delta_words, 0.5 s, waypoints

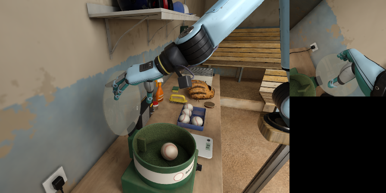R -46 212 444, -28 89 37, -96 -26 -11, 90, tips 15 -6 124, 21 99 126, 4 99 125, -12 100 122, -28 99 105. Camera 661, -2 43 90, 100 4 0

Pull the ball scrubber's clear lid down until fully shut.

R left 80 up 30 away 70 tipnear 1 cw 17 close 1t500500500i500499500m500500500r500500500l500499500
